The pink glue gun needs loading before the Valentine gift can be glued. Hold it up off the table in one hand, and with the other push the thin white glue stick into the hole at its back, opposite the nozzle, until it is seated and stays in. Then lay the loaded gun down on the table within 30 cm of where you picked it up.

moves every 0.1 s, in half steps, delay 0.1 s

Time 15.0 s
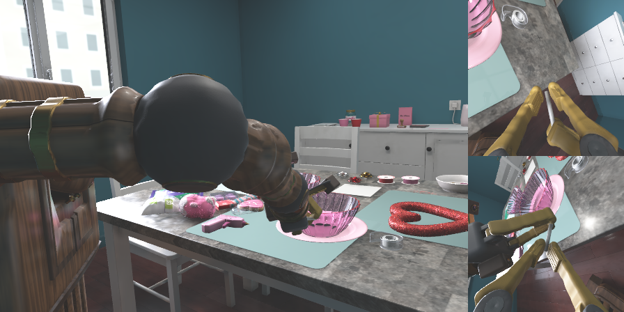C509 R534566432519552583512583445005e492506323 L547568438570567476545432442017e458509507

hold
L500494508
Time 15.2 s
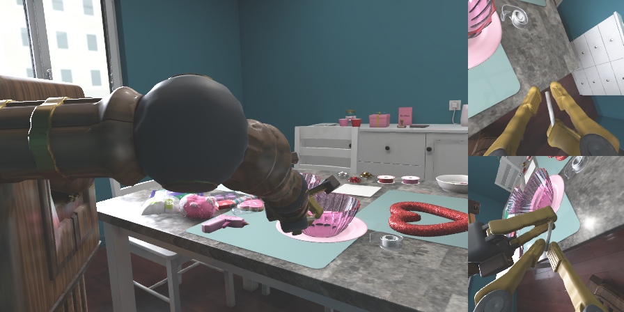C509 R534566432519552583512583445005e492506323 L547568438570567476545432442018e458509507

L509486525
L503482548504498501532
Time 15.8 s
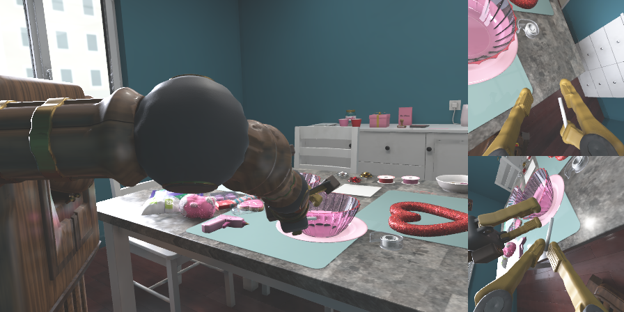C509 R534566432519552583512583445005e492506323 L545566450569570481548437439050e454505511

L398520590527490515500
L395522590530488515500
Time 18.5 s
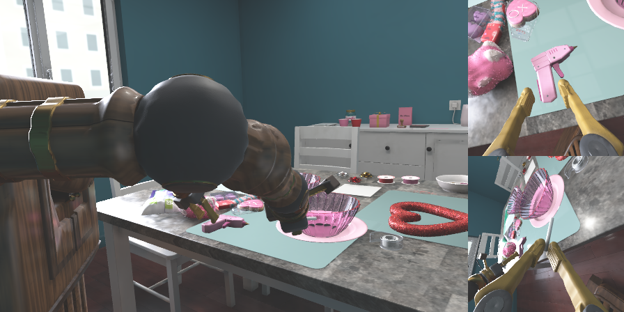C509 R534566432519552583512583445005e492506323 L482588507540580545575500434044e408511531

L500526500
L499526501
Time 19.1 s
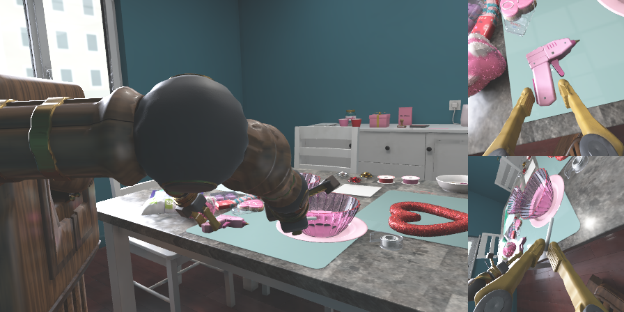C509 R534566432519552583512583445005e492506323 L483595508540580545575500434044e413512530

L497504500
hold
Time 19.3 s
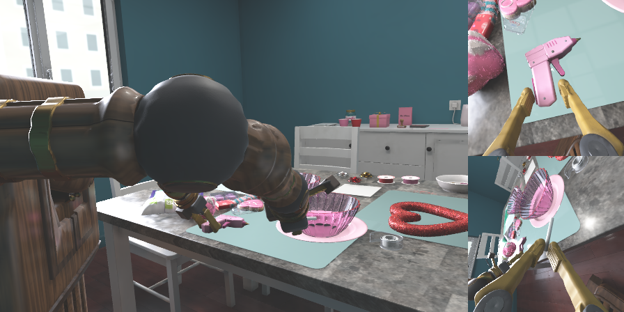C509 R534566432519552583512583445005e492506323 L483595508540580545575500434044e413512530

hold
L497500500500500500460
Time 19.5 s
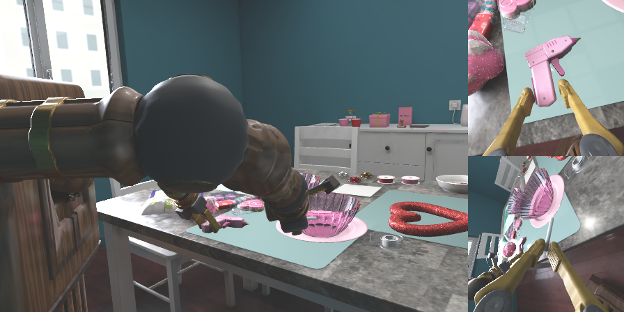C509 R534566432519552583512583445005e492506323 L483595508540580545575500434044e413512530

L497500500500500500460
L497498500500500500460
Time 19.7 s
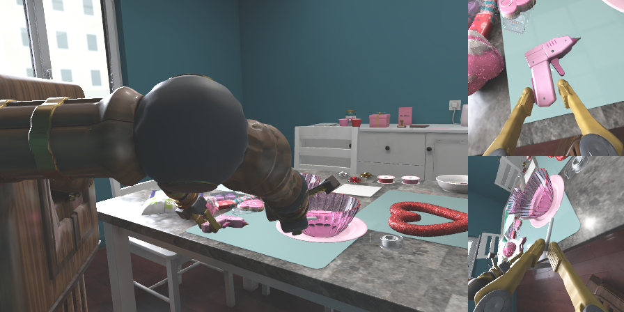C509 R534566432519552583512583445005e492506323 L483595508540580545575500434035e413512530

L494498500500500500469
hold
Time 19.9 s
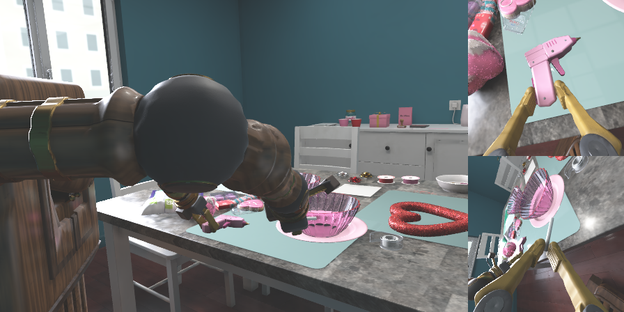C509 R534566432519552583512583445005e492506323 L483595508540580545575500434030e413512530

hold
L497496500
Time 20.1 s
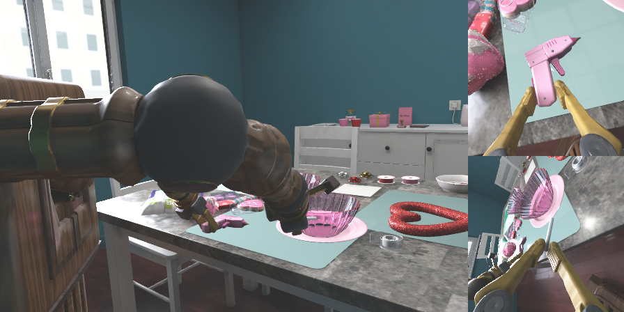C509 R534566432519552583512583445005e492506323 L483595508540580545575500434030e413512530

L497488500
L497478500
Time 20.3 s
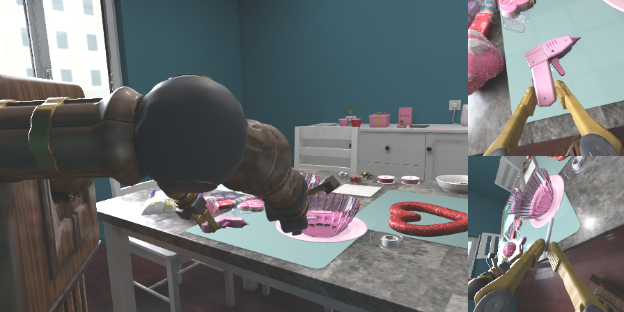C509 R534566432519552583512583445005e492506323 L483595508540580545575500434030e413512530

L497462500
L497454500
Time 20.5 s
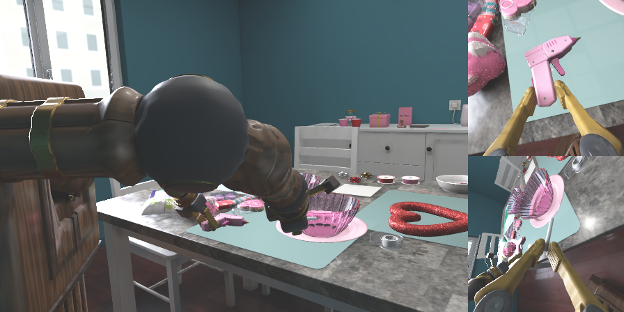C509 R534566432519552583512583445005e492506323 L483594508540580545575500434030e412512530

L497460500
hold
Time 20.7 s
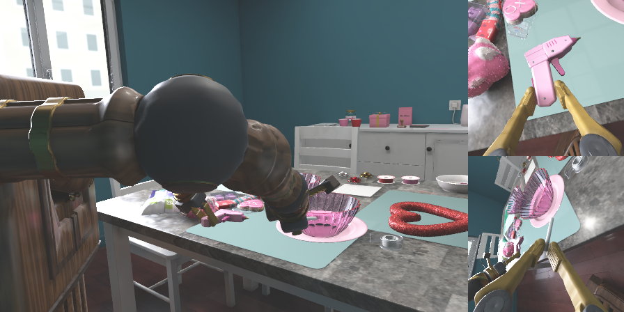C509 R534566432519552583512583445005e492506323 L483590508540580545575500434030e410511530

hold
hold
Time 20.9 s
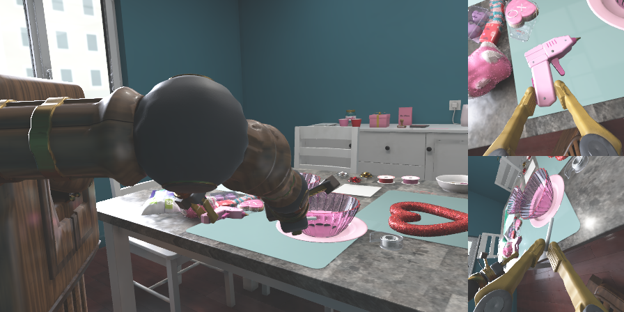C509 R534566432519552583512583445005e492506323 L483588508540580545575500434030e409511531

hold
hold
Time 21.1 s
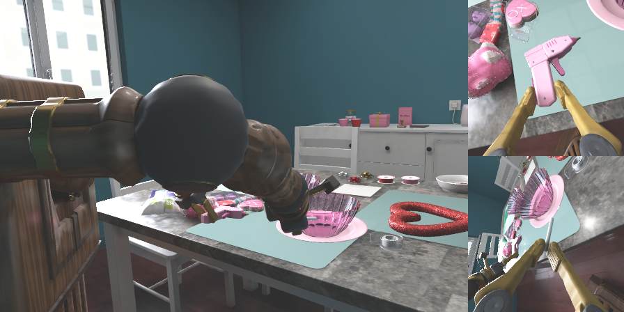C509 R534566432519552583512583445005e492506323 L483588508540580545575500434030e409511531

hold
L496498501
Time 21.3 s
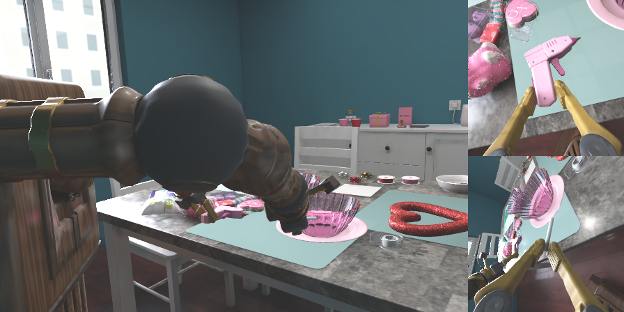C509 R534566432519552583512583445005e492506323 L483588508540580545575500434030e409511531

hold
hold
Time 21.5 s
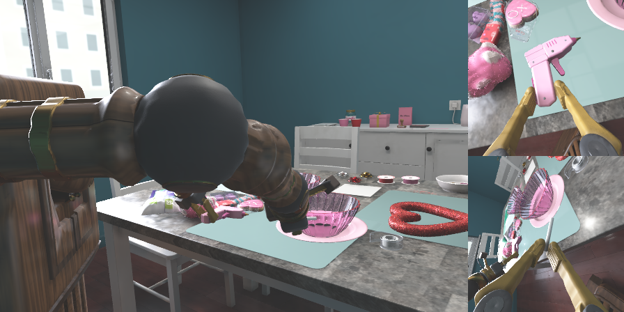C509 R534566432519552583512583445005e492506323 L483588508540580545575500434030e409511531

R490494502497500497500 L496468487497496500500
R492494500496500499500 L495440476493492502500
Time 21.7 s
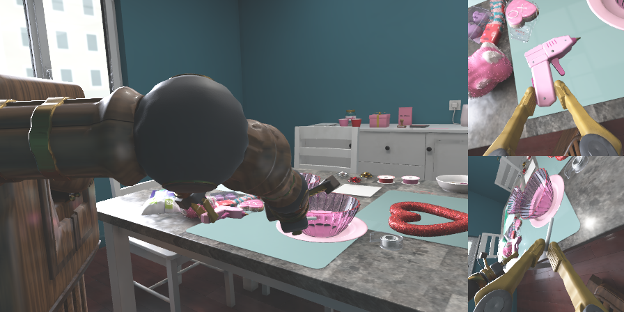C509 R534566432519552583512583445005e492506323 L483588508540580545575500434030e409511531

R489492500494500497500 L497422466489488503500
R489492497491502497500 L500422463487488504500
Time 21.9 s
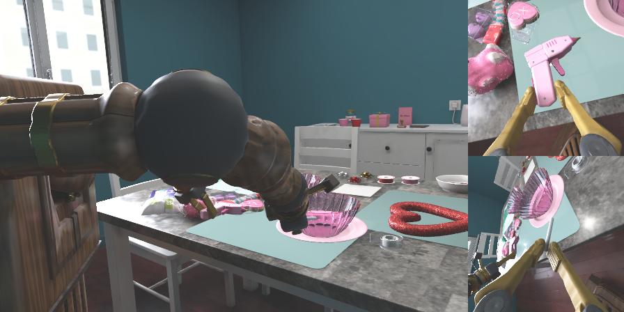C509 R534566432519553583513582444005e492505323 L483583505538581544577499436030e408510531

R487490499490500496500 L502426463487488504500
R487490499487500496500 L502428463487490504500
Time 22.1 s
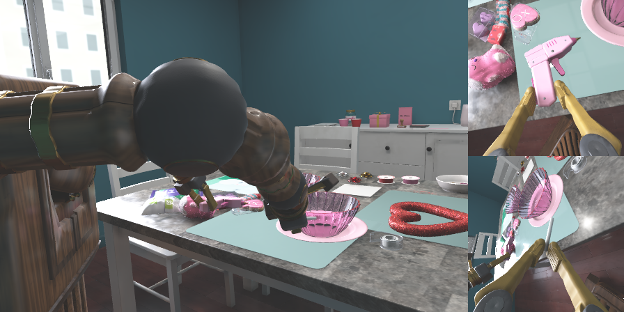C509 R534566432520554581513581443005e492503324 L483576502536583542579497439030e408509531

R487488499484500496500 L504428465489488503500
R487486499483500495500 L505428463489488503500
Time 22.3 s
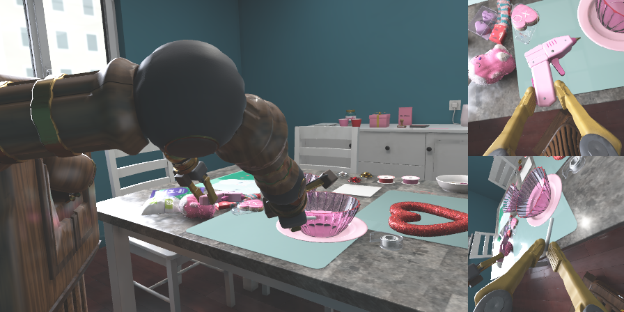C509 R534565432520557580514579440005e492499325 L483571499533585540581496441030e410507531

R489486497483500495500 L507430462489488503500
R487488496483502495500 L509430459486488503500
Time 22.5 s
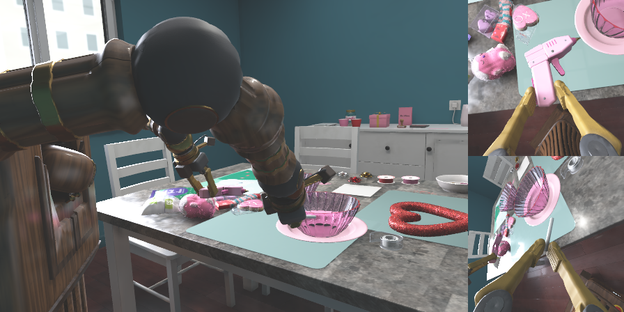C509 R534564431521561577515576436005e491494327 L484565496531587538583495444030e412505530

R489488494483502495500 L521422445480484506500
R487488496483502495500 L534414430475478506500
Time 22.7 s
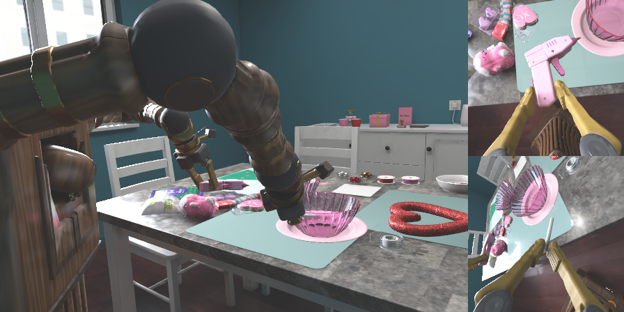C509 R533563431522564574515572433005e490490330 L485560493529589536585494447030e415503530

R487488496483500495500 L551418416469472509500e611440458
R489488494483500495500e497496523 L564432409466470509500e618448448
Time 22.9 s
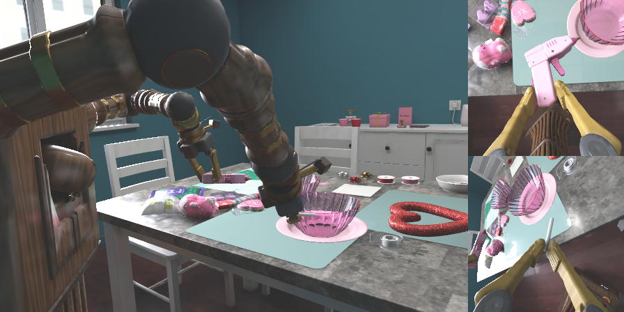C509 R533562430524568570516568429005e488483334 L489551486524593529589491456030e424496527

R487488496483500495500 L577452407465470510500
R490488496483500495500 L584472408466470509500
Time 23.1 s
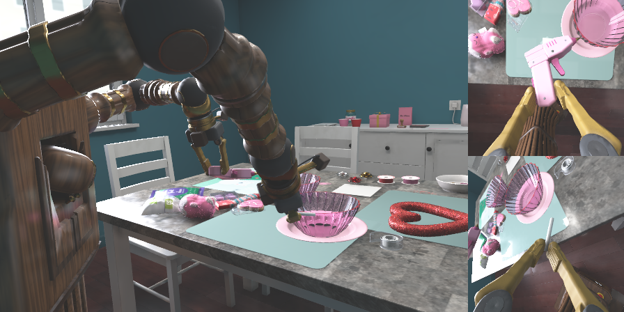C509 R533562429524570567517565426005e488482335 L494547480519595524592491462030e428494525

R491488497483500495500 L582488421470474507500
R493488496483500495500 L573500434476478505500
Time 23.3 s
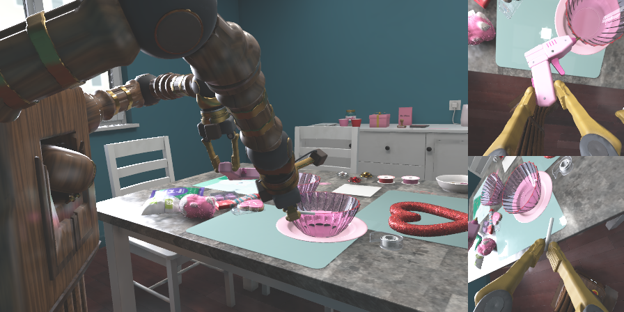C509 R533561429525573564518561423005e486478338 L501545473515598516595491471030e436491521

R494490497486500495500 L564506448480482503500
R496492499487502496500 L559508454482484502500
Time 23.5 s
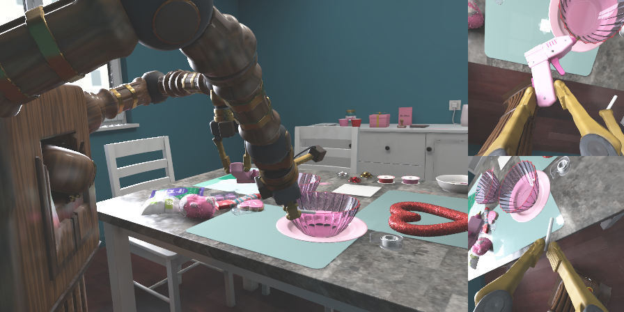C509 R533560429526575560518558420005e485475340 L507545467512599510597491478030e443489516

R500494500490502496500 L560510458483484503500
R504496501491500497500 L562512457483484503500
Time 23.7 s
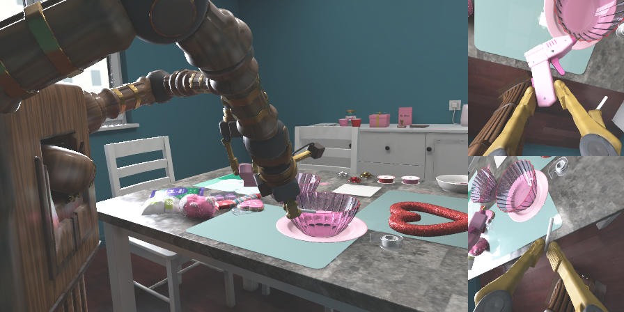C509 R533560428527577558519555418005e484474341 L512546464510599506598491483030e447489513

R507498504 L563514458483484503500
R507500507 L565514457483484503500
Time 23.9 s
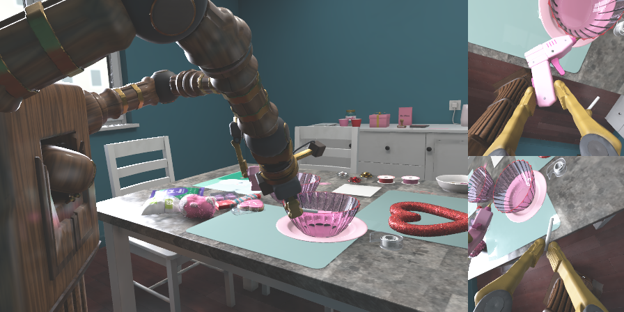C509 R534560428528578556519553417005e484473342 L518547460508600501599492488030e451489510

R509502506 L566514455483484503500
R506502506 L566514455483484503500
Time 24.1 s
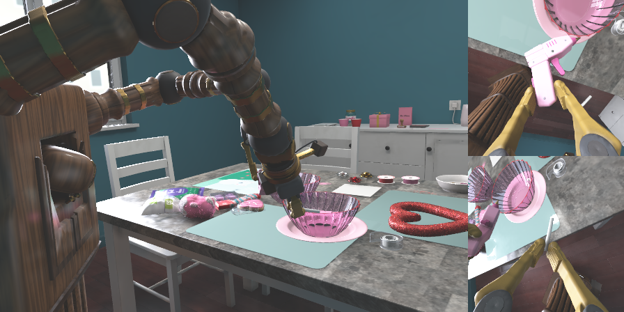C509 R535560429528579555519552417005e484475342 L523548457507600497599493493030e456490507

L566514455483486503500
R497498503 L566514455483486503500
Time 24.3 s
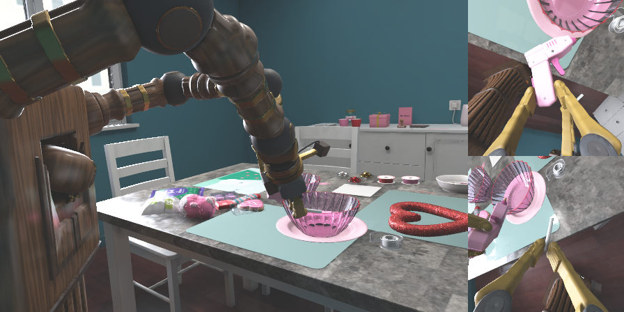C509 R536560429527579555519552417005e485477342 L531550452506599491600494499030e462492501

L565512457483484503500
L562512457483484503500
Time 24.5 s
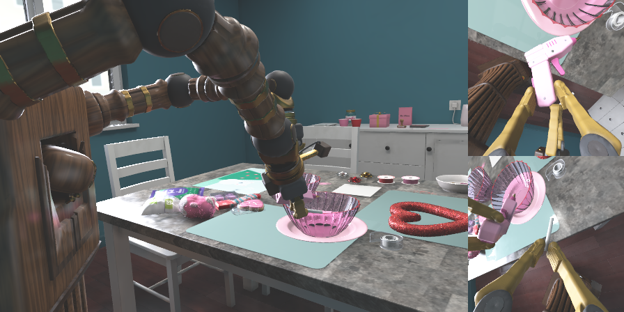C509 R537560429528579555519552417005e485477342 L535551449505599487600495502030e464492498

L559510457483484503500
L559508454483484503500
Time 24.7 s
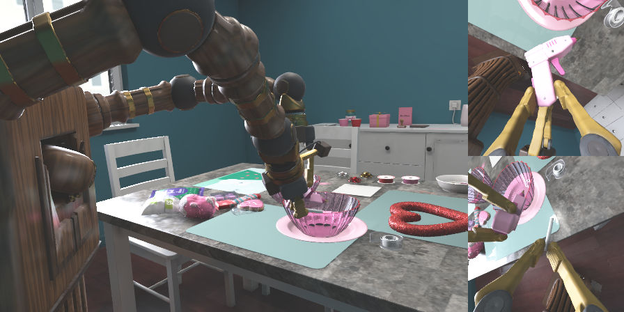C509 R537560429528579555519552417005e485477342 L540552446504598483600497507030e468494494

L563502444479480505500
L563496436476476505500
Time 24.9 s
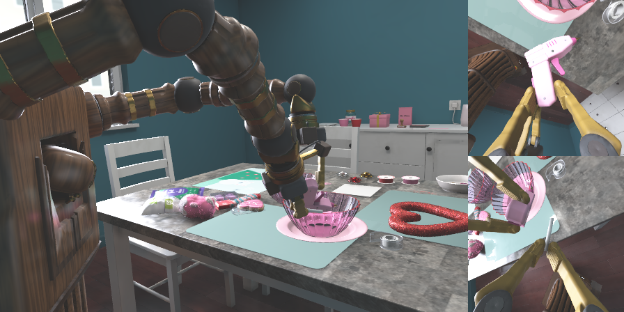C509 R537560429528579555519552417005e485477342 L546553442503597478599499511030e471496488

L553494434476478505500
L536494440480484506500
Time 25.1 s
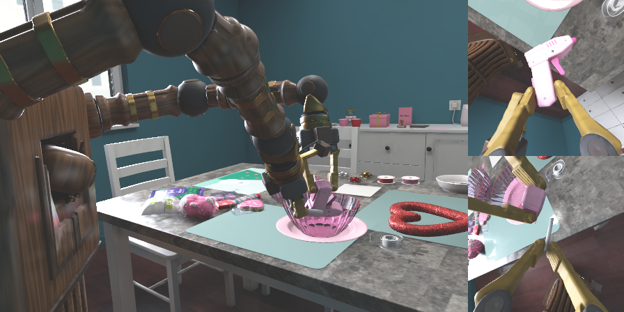C509 R537560429528579555519552417005e485477342 L552553437503596471598502518030e475498481

L523494453484488504500
L511494469489488503500
